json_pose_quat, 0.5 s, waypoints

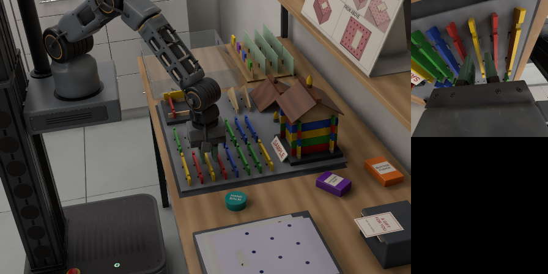R 399 -396 51, 1 0 -100, -100 -2 -1, 22. Base. Camera 224 -1614 890, 12 84 -53, 98 -18 -7
{"arm": {"position": [0.399, -0.396, 0.051], "rotation": [0.003, -0.713, 0.701, -0.001], "gripper": 0.022}, "base": [0.000, 0.000, 0.000]}

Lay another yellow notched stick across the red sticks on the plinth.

{"arm": {"position": [0.398, -0.395, 0.027], "rotation": [0.001, -0.713, 0.701, -0.005], "gripper": 0.000}}
